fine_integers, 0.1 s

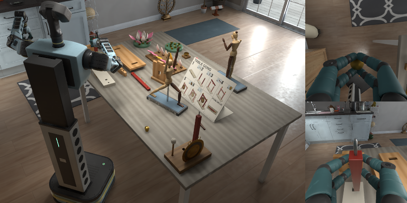R 677 125 253, 62 67 -41, 73 -68 0, 17, tips 19 -17 130, 19 16 130, -19 16 130, -19 -17 130. L 496 631 272, 10 12 -99, 74 -68 -1, 0, tips 19 8 129, 19 -5 130, -19 -4 129, -19 8 130. Base. Camera -1145 -924 1266, 75 23 -62, 30 -95 1
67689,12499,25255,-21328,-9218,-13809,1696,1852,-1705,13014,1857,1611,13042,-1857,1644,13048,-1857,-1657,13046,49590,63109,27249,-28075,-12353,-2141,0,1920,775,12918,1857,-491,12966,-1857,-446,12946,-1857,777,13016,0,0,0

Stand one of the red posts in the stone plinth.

66835,13559,24754,-21243,-9155,-13875,189,1855,830,11862,1857,-2556,9963,-1857,-2523,9973,-1857,2445,10133,49552,63107,27310,-28068,-12349,-2156,0,1822,-55,12529,1857,1005,12166,-1857,962,12194,-1857,-876,12163,8,-19,-1
